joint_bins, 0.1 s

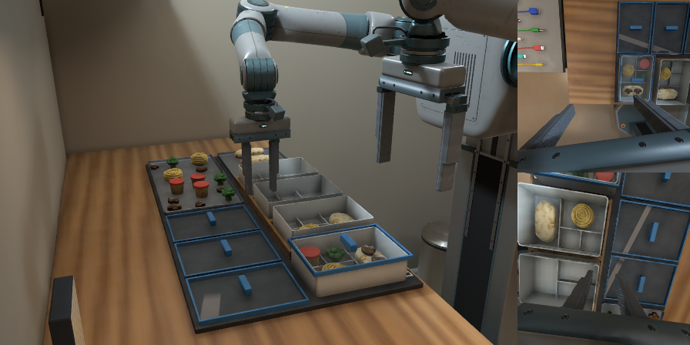R joints 100 21 -109 94 -81 74 -10, 618 -61 946, 0 0 -100, 99 -15 0, 47. L joints 107 58 -89 108 -77 101 -129, 552 348 1115, 0 0 -100, 0 -100 0, 128. Torso joints 714. Base. Camera 1098 928 1399, -40 -84 -35, -90 44 -2

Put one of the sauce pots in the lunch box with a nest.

128 136 126 124 128 127 117 94 128 128 128 128 128 128 128 255 129 128 128 128
